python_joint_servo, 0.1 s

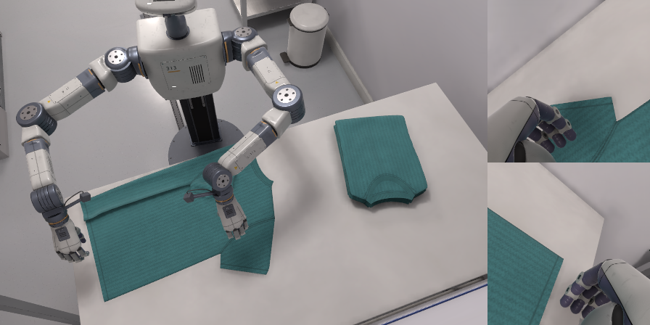R joints 79 65 -74 80 79 -59 8, 645 -431 103, -1 0 -100, 99 13 -1, 30, tips 15 25 124, 21 69 126, 4 70 125, -13 70 122, -28 72 110. L joints 99 17 -102 77 69 -74 77, 670 50 106, -9 -2 -100, -97 -21 9, 40, tips 15 -19 125, 21 -74 125, 4 -75 125, -13 -75 121, -27 -77 109. Torso joints 597. Base. Camera 1083 70 1333, -46 5 -89, 19 98 -4
right.servo_j([1.380, 1.126, -1.292, 1.403, 1.386, -1.028, 0.147])
right.gripper.move(0.030)
right.move_thumb(0.015, 0.025, 0.124)
right.move_index(0.021, 0.069, 0.126)
right.move_middle(0.004, 0.070, 0.125)
right.move_ring(-0.013, 0.070, 0.122)
right.move_little(-0.028, 0.072, 0.110)
left.servo_j([1.728, 0.298, -1.781, 1.340, 1.209, -1.287, 1.342])
left.gripper.move(0.040)
left.move_thumb(0.015, -0.019, 0.125)
left.move_index(0.021, -0.074, 0.125)
left.move_middle(0.004, -0.075, 0.125)
left.move_ring(-0.013, -0.075, 0.121)
left.move_little(-0.027, -0.077, 0.109)
torso.move(0.597)
base.move(0.000, 0.000, 0.000)

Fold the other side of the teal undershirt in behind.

right.servo_j([1.382, 1.119, -1.292, 1.396, 1.384, -1.029, 0.147])
right.move_thumb(0.016, 0.024, 0.124)
right.move_little(-0.028, 0.072, 0.109)
left.servo_j([1.726, 0.299, -1.780, 1.334, 1.210, -1.284, 1.335])
left.gripper.move(0.038)
left.move_thumb(0.015, -0.022, 0.125)
left.move_index(0.021, -0.072, 0.125)
left.move_middle(0.004, -0.072, 0.125)
left.move_ring(-0.013, -0.073, 0.121)
left.move_little(-0.027, -0.075, 0.109)
